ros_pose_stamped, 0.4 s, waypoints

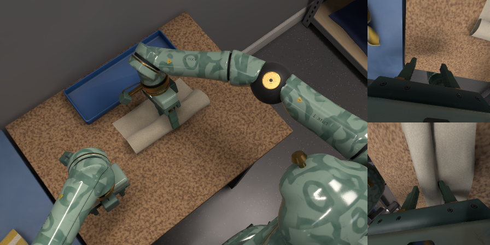R 556 3 30, -42 -2 -91, 91 1 -42, 52. L 442 257 133, -8 0 -100, 2 -100 0, 61. Base. Camera 232 274 1138, 24 -25 -94, -59 -81 6
right_pose: {position: {x: 0.5556, y: 0.0030, z: 0.0304}, orientation: {x: -0.684, y: -0.697, z: 0.158, w: 0.146}}
right_gripper: {position: 0.0517}
left_pose: {position: {x: 0.4416, y: 0.2570, z: 0.1332}, orientation: {x: 0.999, y: 0.011, z: -0.040, w: 0.001}}
left_gripper: {position: 0.0605}
base: {forward: 0.0000, left: 0.0000, turn_left: 0.000}

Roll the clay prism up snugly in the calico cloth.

right_pose: {position: {x: 0.5551, y: 0.0022, z: 0.0311}, orientation: {x: -0.691, y: -0.703, z: 0.125, w: 0.115}}
left_pose: {position: {x: 0.4415, y: 0.2569, z: 0.1333}, orientation: {x: 0.999, y: 0.011, z: -0.040, w: 0.001}}
base: {forward: 0.0001, left: 0.0002, turn_left: 0.000}
